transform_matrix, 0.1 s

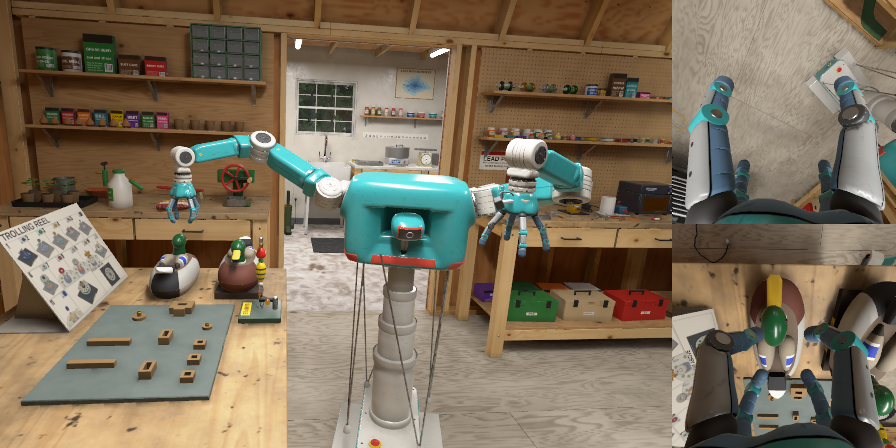R 170 -769 217, 2 -1 -100, 49 87 0, 61, tips 0 -37 123, 37 0 123, 0 37 123, -37 0 123. L 509 248 301, 0 0 -100, 0 -100 0, 126, tips 0 73 123, 73 0 123, 0 -73 123, -73 0 123. Base. Camera 1573 -39 569, -96 -13 -23, -14 99 4
right matrix: -0.870 0.493 0.021 0.170 0.492 0.870 -0.009 -0.769 -0.023 0.003 -1.000 0.217; gripper: 0.061; thumb: 0.000 -0.037 0.123; index: 0.037 0.000 0.123; middle: 0.000 0.037 0.123; ring: -0.037 0.000 0.123
left matrix: 1.000 0.000 0.005 0.509 0.000 -1.000 0.001 0.248 0.005 -0.001 -1.000 0.301; gripper: 0.126; thumb: 0.000 0.073 0.123; index: 0.073 0.000 0.123; middle: 0.000 -0.073 0.123; ring: -0.073 0.000 0.123
base: 0.000 0.000 0.000

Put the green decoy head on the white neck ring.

right matrix: -0.870 0.493 0.021 0.165 0.492 0.870 -0.007 -0.745 -0.021 0.004 -1.000 0.239; ring: -0.038 0.000 0.123
left matrix: 1.000 0.000 0.005 0.509 0.000 -1.000 0.000 0.248 0.005 0.000 -1.000 0.300
